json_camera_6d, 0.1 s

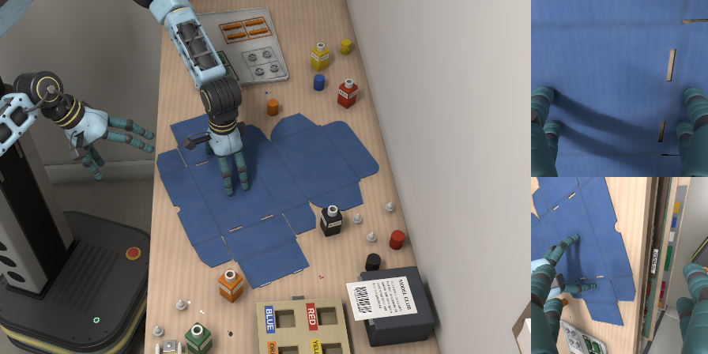R -291 -45 1263, 53 50 68, -84 40 35, 112, tips 19 -66 131, 19 66 131, -19 66 131, -19 -66 131. L -90 -22 1413, 0 64 77, -40 -70 59, 112, tips 19 66 132, 19 -68 131, -19 -67 131, -19 66 131. Base. Camera 1903, 0 -64 -77
{"right": {"position": [-0.291, -0.045, 1.263], "rotation": [0.097, 0.763, -0.639, -0.843, 0.404, 0.354], "gripper": 0.112, "thumb": [0.019, -0.066, 0.131], "index": [0.019, 0.066, 0.131], "middle": [-0.019, 0.066, 0.131], "ring": [-0.019, -0.066, 0.131]}, "left": {"position": [-0.090, -0.022, 1.413], "rotation": [-0.917, 0.305, -0.255, -0.398, -0.703, 0.589], "gripper": 0.112, "thumb": [0.019, 0.066, 0.132], "index": [0.019, -0.068, 0.131], "middle": [-0.019, -0.067, 0.131], "ring": [-0.019, 0.066, 0.131]}, "base": [0.000, 0.000, 0.000]}

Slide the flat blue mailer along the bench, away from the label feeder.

{"right": {"position": [-0.290, -0.045, 1.263], "rotation": [0.097, 0.763, -0.639, -0.844, 0.403, 0.354], "gripper": 0.112, "thumb": [0.019, -0.066, 0.131], "index": [0.019, 0.066, 0.131], "middle": [-0.019, 0.066, 0.131], "ring": [-0.019, -0.066, 0.131]}, "left": {"position": [-0.092, -0.042, 1.435], "rotation": [-0.950, 0.239, -0.200, -0.312, -0.729, 0.609], "gripper": 0.112, "thumb": [0.019, 0.066, 0.131], "index": [0.019, -0.065, 0.131], "middle": [-0.019, -0.065, 0.131], "ring": [-0.019, 0.065, 0.132]}, "base": [0.000, 0.000, 0.000]}
